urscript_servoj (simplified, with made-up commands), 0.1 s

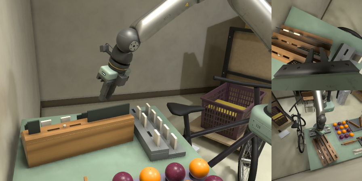R joints 39 42 30 92 133 -38 73, 640 -231 134, 28 -24 -93, -83 -55 -11, 20. Torso joints 538. Camera 811 606 501, -30 -88 -37, -95 30 4
servoj([0.6817, 0.7300, 0.5258, 1.6011, 2.3161, -0.6698, 1.2739])
rq_move(208)
set_torso([0.538])

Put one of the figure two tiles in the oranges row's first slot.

servoj([0.6733, 0.6945, 0.5050, 1.6321, 2.3717, -0.7305, 1.3798])
